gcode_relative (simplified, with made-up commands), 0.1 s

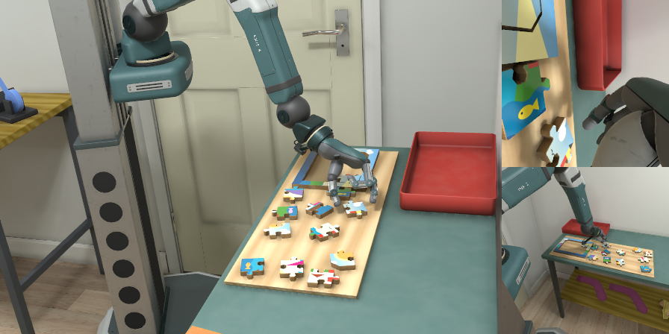R 506 -451 41, -3 -65 -76, 100 -6 1, 40, tips 15 9 124, 15 84 125, 6 44 75. Camera 304 -1659 699, -1 91 -42, 99 -4 -10

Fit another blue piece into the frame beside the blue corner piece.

G91 G1 X-0.6 Y0.8 Z-4.5 A0.0 B0.0 C0.0 S32.0
